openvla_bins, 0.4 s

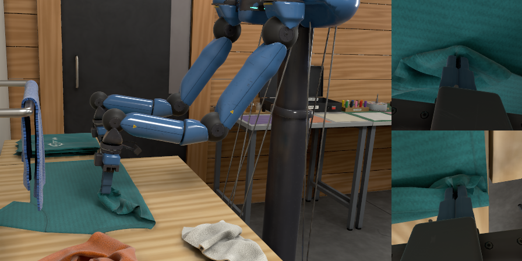R -376 95 1866, 6 96 27, -32 -24 92, 5. L -286 186 1422, -16 97 18, -33 -23 92, 4. Base. Camera 1384, 4 -97 -23

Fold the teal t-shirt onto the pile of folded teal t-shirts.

121 139 128 130 130 120 18 114 150 128 129 129 126 0 128 128 128
